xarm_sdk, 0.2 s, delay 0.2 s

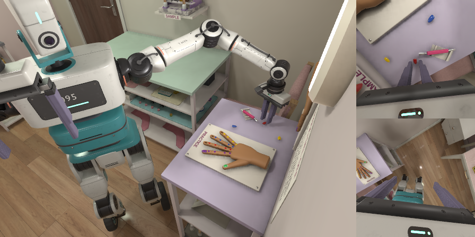R 372 -26 422, 0 0 -100, 0 -100 0, 128. L 196 743 31, 0 0 -100, -98 -22 0, 23. Base. Camera 751 183 739, -70 18 -69, 32 94 -9
right.set_servo_cartesian([371.7, -25.7, 422.3, -180.0, 0.0, 0.0])
right.set_gripper_position(850)
left.set_servo_cartesian([196.0, 742.9, 30.8, 179.8, 0.1, -77.4])
left.set_gripper_position(153)
base.move(0.0, 0.0, 0.0)

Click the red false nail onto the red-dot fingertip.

right.set_servo_cartesian([371.8, -25.5, 422.1, -180.0, 0.0, 0.0])
left.set_servo_cartesian([197.2, 742.3, 24.6, 180.3, 0.0, -76.5])
base.move(0.2, -0.1, 0.0)
